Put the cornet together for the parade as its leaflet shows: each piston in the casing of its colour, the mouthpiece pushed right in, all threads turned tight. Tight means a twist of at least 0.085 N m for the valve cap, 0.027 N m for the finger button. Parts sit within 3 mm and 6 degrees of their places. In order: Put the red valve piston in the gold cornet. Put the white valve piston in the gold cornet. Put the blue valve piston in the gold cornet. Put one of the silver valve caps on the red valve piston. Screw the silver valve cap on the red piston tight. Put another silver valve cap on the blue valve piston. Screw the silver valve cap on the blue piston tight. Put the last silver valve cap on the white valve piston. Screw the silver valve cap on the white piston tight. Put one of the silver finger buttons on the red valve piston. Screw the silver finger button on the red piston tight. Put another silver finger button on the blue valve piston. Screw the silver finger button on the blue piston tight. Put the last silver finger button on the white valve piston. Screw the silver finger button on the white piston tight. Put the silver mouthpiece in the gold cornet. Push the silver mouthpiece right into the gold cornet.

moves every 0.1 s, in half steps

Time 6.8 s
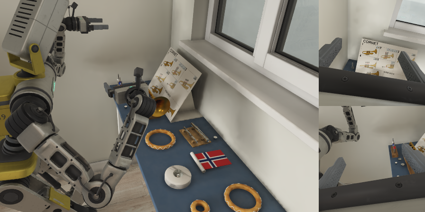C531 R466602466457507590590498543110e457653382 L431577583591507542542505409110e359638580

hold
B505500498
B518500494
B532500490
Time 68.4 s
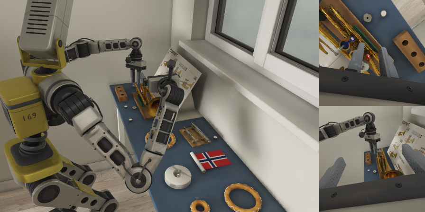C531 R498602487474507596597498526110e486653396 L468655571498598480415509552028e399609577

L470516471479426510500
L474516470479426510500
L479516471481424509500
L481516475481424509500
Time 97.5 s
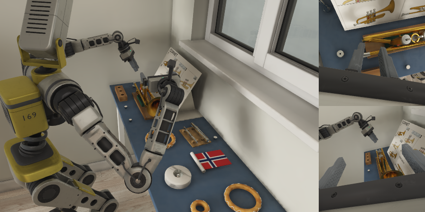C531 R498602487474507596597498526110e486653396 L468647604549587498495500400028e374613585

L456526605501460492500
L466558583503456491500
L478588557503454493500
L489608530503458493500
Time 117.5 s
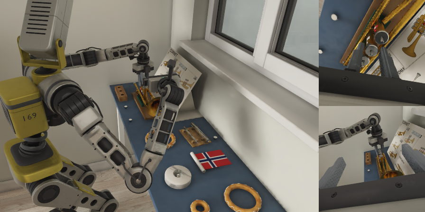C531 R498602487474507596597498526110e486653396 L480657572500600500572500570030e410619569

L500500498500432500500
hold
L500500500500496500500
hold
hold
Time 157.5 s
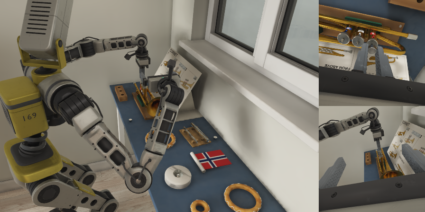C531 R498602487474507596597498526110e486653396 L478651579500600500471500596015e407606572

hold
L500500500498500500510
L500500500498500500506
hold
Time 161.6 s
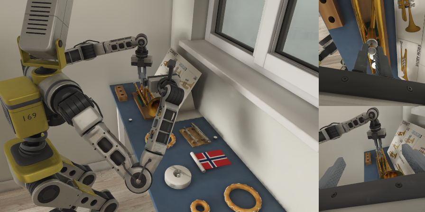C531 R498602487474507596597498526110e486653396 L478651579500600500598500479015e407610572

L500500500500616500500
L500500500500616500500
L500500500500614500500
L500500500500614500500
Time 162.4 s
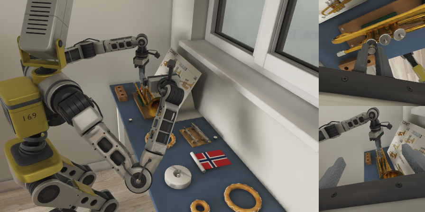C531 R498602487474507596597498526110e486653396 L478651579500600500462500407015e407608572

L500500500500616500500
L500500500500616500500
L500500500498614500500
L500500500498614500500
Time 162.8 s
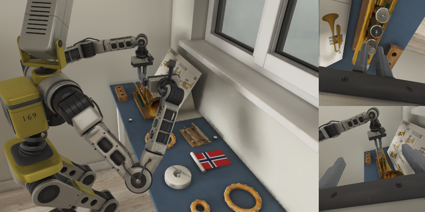C531 R498602487474507596597498526110e486653396 L478651579500600500405500469015e407607572

L500500500500616500500
L500500500500616500500
L500500500500614500500
L500500500500614500500
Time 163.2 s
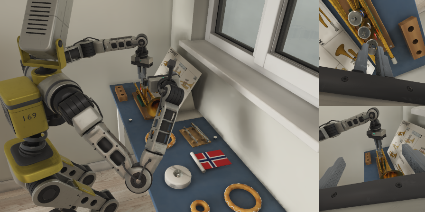C531 R498602487474507596597498526110e486653396 L478651579500600500415500553015e407607572

L500500500500616500500
L500500500500608500500
L500500500500566500500
hold
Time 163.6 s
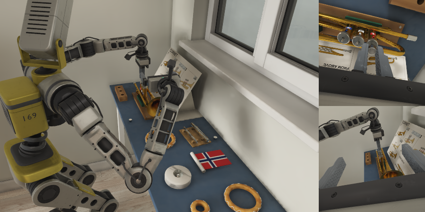C531 R498602487474507596597498526110e486653396 L478651579500600501471499596015e407606572

L500500502498504500500
hold
hold
hold
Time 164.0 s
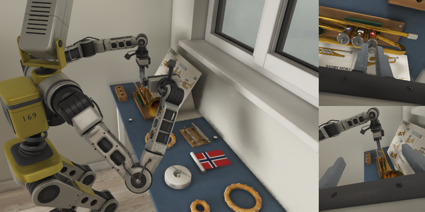C531 R498602487474507596597498526110e486653396 L478651579500600500473500596015e407606572

L502500498502500500510
L502500498500500500507
L500500500
hold
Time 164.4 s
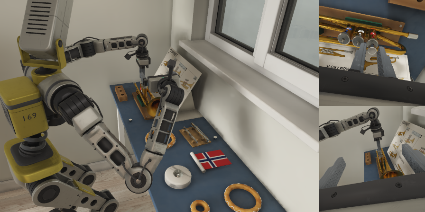C531 R498602487474507596597498526110e486653396 L478651579500600500473500596022e407606572

L500500500500492500500
L500500500500452500500
L500500500502408500500
L500502500502388500500
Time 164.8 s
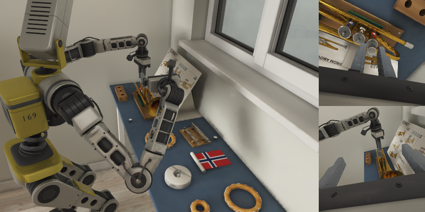C531 R498602487474507596597498526110e486653396 L478651579500600500441500580022e407606572

L500500500500384500500
L500500500500384498500
L500500500500386498500
L500500500500386500500
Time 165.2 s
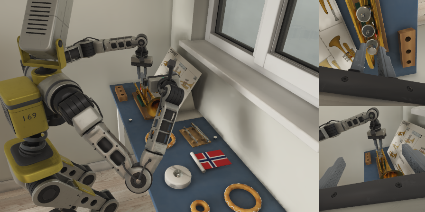C531 R498602487474507596597498526110e486653396 L478651579500600500400500507022e407607572

L500500500498384500500
L500500500500384500500
Re500500502 L498500500500384500500e500510500
L500500500500384500500
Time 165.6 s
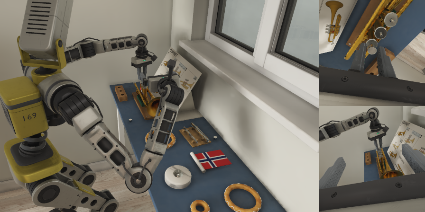C531 R498602487474507596597498526110e486653396 L478651579500600500424500435022e407608572

L500500500500386500500
L500500500500386500500
L500500500500384500500
L500500500500384500500
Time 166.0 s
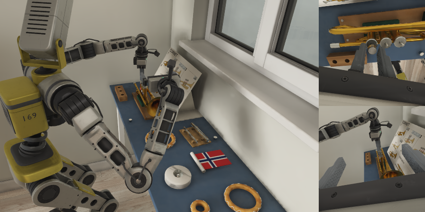C531 R498602487474507596597498526110e486653396 L478651579500600500511500401022e407609572

L500500500500384500500
L500500500500384500500
L500500500500386500500
L500500500500386500500
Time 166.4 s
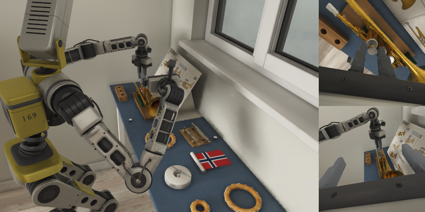C531 R498602487474507596597498526110e486653396 L478651579500600500583500445022e407609572

L500500500500384500500
L500500500500384500500
L500500498500394500500
L502500498500434500500
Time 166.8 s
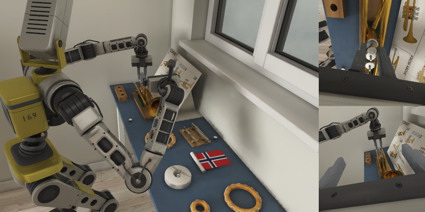C531 R498602487474507596597498526110e486653396 L478651579500600500597500526022e407610572

L500500500500476500500
hold
hold
L500500500500500500478
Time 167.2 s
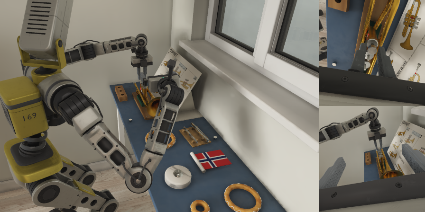C531 R498602487474507596597498526110e486653396 L478651579500600500593500536022e407610572

hold
hold
hold
L500500500500508500500
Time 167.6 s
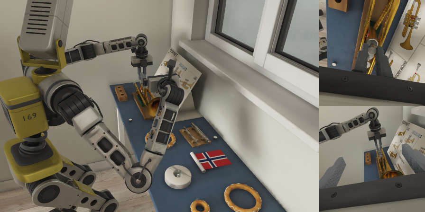C531 R498602487474507596597498526110e486653396 L478651579500600500593500536015e407610572

L500500500500548500500
L500500500500592500500
L500500500500612500500
L500500500500616500500
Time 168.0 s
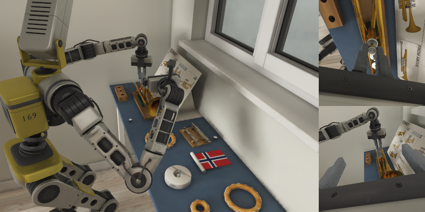C531 R498602487474507596597498526110e486653396 L478651579500600500598500480015e407609572

L500500500500616500500
L500500500500614500500
L500500500500614500500
L500502500500616500500
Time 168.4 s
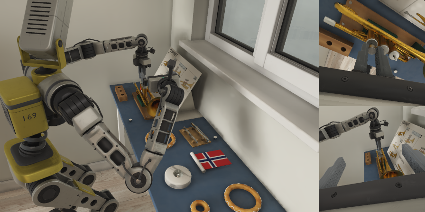C531 R498602487474507596597498526110e486653396 L478651579500600500547500412015e407608572

L500500500500616500500
L500500500500616500500
L502500500498616500500
L502500500498614500500
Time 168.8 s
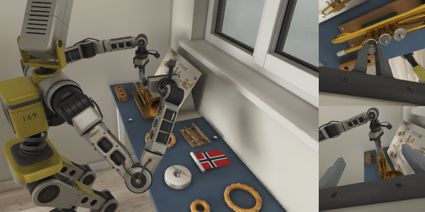C531 R498602487474507596597498526110e486653396 L478651579500600500463500407015e407608572

L500500500500614500500
L500500500500616498500
L500500500498616500500
L500500500500616500500
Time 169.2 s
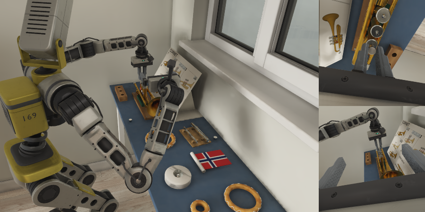C531 R498602487474507596597498526110e486653396 L478651579500600500409500459015e407607572

L500500500500616500500
L500500500500616500500
L500500500500614500500
L500500500500614500500
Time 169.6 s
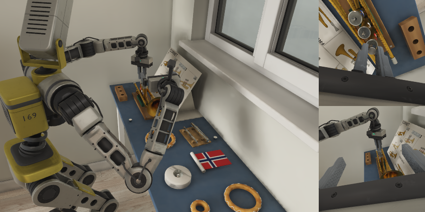C531 R498602487474507596597498526110e486653396 L478651579500600500415500553015e407606572

L500500500500616500500
L500500500500608500500
L500500500500566500500
L500500500500524500500
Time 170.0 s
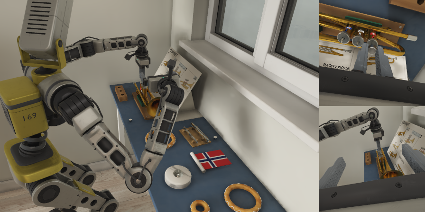C531 R498602487474507596597498526110e486653396 L478651579500600501471499596015e407606572

hold
hold
L500500500498498500510
L500500500498500500506
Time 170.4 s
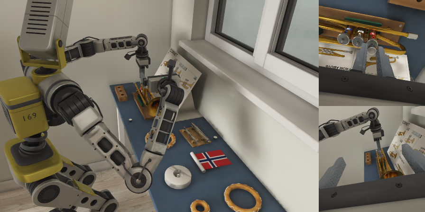C531 R498602487474507596597498526110e486653396 L478651579500600500473499596018e407606572

L500502500500492500500
L502500500500452500500
L500500500500408500500
L500500500500388500500
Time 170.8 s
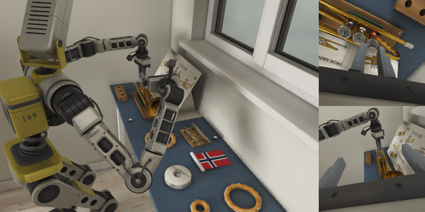C531 R498602487474507596597498526110e486653396 L478651579500600500441500580021e407606572

L500500500500386500500
L500500500500386500500
L500500500500386500500e498512500
L500500500500384500500
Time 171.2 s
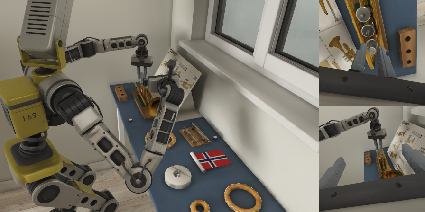C531 R498602487474507596597498526110e486653396 L478651579500600500402500518021e407607572

L500502500500384500500
L500500500500386500500
L500500500500386500500
L500500500500384500500
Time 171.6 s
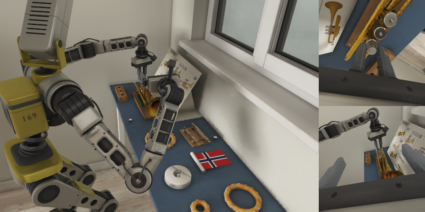C531 R498602487474507596597498526110e486653396 L478652579500600500430500428021e407608572

L500500500500384500500
L500500500500386500500
L500500500500386500500
L500500500500384500500
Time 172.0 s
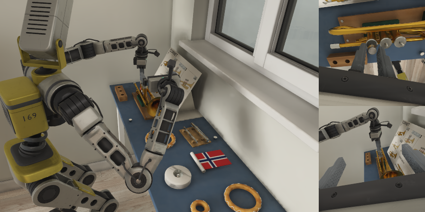C531 R498602487474507596597498526110e486653396 L478651579500600500510500400021e407609572

L500500500500384500500
L500500500500386500500
L500500500500386500500
L500500500500384502500
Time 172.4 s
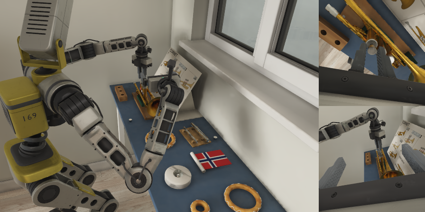C531 R498602487474507596597498526110e486653396 L478651579500600500583500444021e407609572

L500500500500384500500
L500500500500386500500
L500500500500394500500
L500500500500434500500
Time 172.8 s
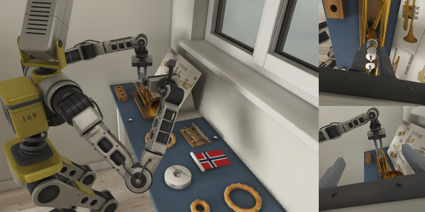C531 R498602487474507596597498526110e486653396 L478651579500600500597500525021e408610571

L500500500500476500500
hold
hold
L500500498500500500478
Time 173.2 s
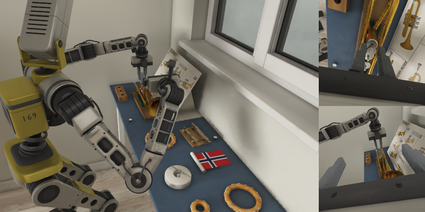C531 R498602487474507596597498526110e486653396 L478651579500600500594500535021e408610571

hold
L500500500
hold
L500500500500508500500
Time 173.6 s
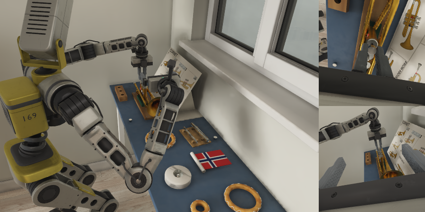C531 R498602487474507596597498526110e486653396 L478651579500600500594500534015e408610572

L500500500500548500500
L500500500500588500500
L500500500500606500500
L500500500500610500500
